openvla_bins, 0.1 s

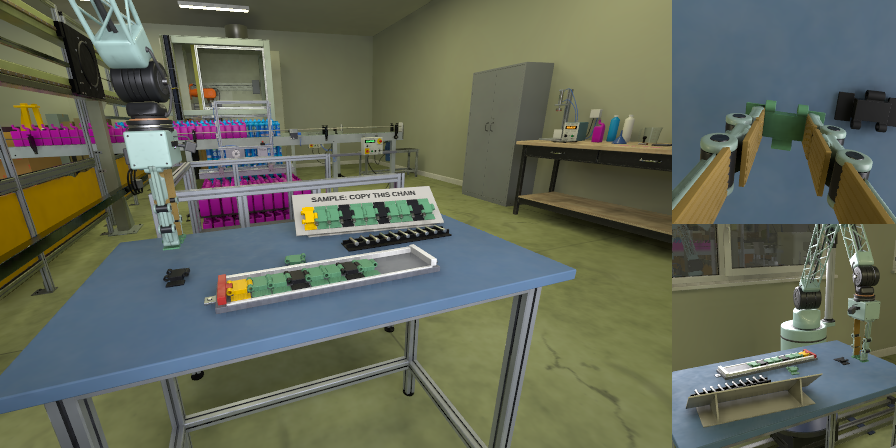R -402 20 774, 3 95 31, 26 30 -92, 41. Camera 324, -3 -95 -31

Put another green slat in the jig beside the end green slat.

146 128 125 128 155 137 44
